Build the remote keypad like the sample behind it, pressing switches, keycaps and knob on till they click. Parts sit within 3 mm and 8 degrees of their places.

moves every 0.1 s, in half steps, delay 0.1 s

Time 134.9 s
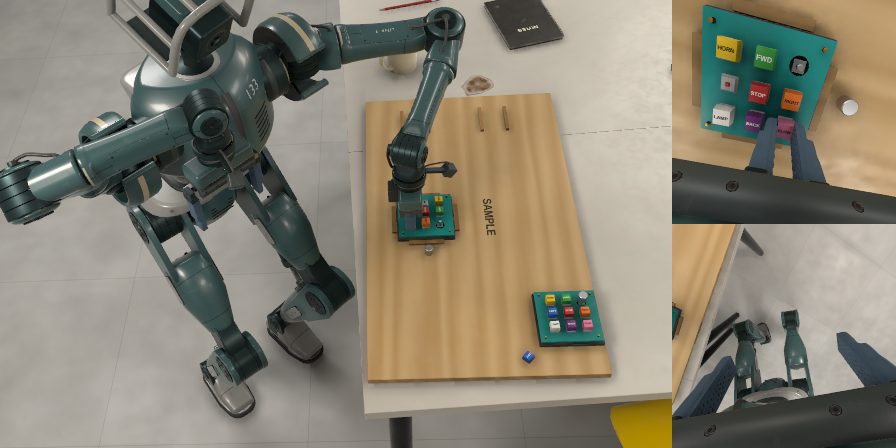C550 R437779490501600500425501433110e367738466 L516861545500600500500500400016e539788614

L500530500
hold
L500530500501500502500
hold
L500528500
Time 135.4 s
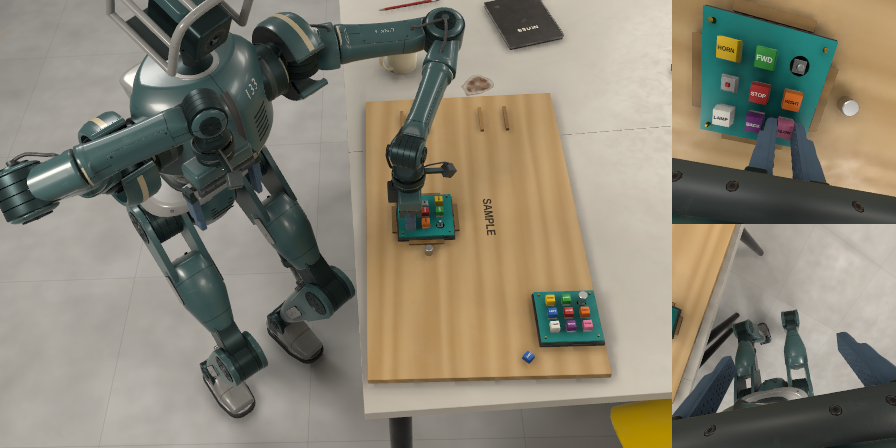C550 R437779490501600500425501433110e367738466 L516861545501600501499501400016e539788614

L500516500
L500504500501500502510
L499502498501500502505
L499500498
hold
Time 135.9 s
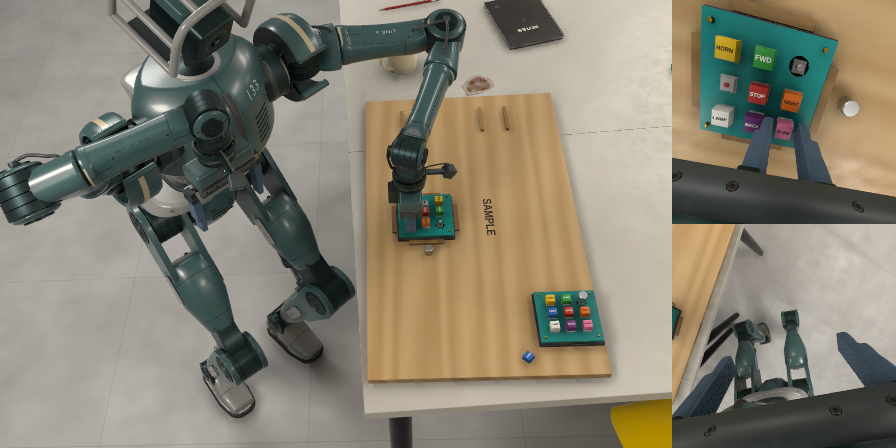C550 R438779490501600500425501433110e367738466 L516862545500600501499501400021e539788613

L500496500
L500482500
L501464502
L500458500
